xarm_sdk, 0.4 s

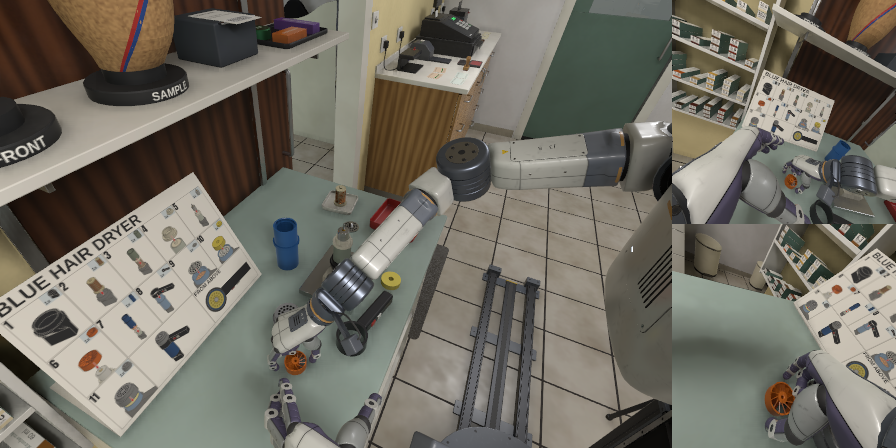R 581 157 15, 0 0 -100, 77 64 0, 39, tips 15 11 124, 16 86 125, 6 43 74, -10 40 63, -21 39 57. L 449 275 233, 30 -82 -49, -94 -34 0, 96, tips 15 12 123, 21 -106 124, 4 -106 125, -13 -107 122, -28 -104 102. Base. Camera 364 458 688, 32 -70 -64, -90 -44 3
right.set_servo_cartesian([581.3, 156.8, 15.3, -179.9, 0.0, 130.0])
right.set_gripper_position(342)
right.move_thumb(15.0, 11.1, 124.1)
right.move_index(15.8, 86.2, 125.2)
right.move_middle(6.0, 43.3, 73.9)
right.move_ring(-9.7, 40.2, 63.4)
right.move_little(-21.3, 39.0, 57.3)
left.set_servo_cartesian([448.8, 275.4, 233.3, 179.9, -60.4, -70.0])
left.set_gripper_position(850)
left.move_thumb(15.0, 12.0, 123.1)
left.move_index(21.1, -105.7, 124.2)
left.move_middle(4.0, -106.2, 125.3)
left.move_ring(-12.6, -106.9, 121.5)
left.move_little(-28.2, -104.4, 102.2)
base.move(0.0, 0.0, 0.0)

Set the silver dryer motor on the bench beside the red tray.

right.set_servo_cartesian([584.0, 127.5, 72.4, -179.9, 0.0, 125.1])
right.set_gripper_position(191)
right.move_thumb(14.7, 15.2, 124.1)
right.move_index(14.7, 77.7, 125.2)
right.move_middle(6.6, 43.4, 74.0)
right.move_ring(-9.7, 40.5, 66.3)
right.move_little(-21.1, 39.2, 60.0)
left.set_servo_cartesian([448.9, 275.3, 233.4, 179.9, -60.3, -70.0])
base.move(0.0, -0.2, 0.0)
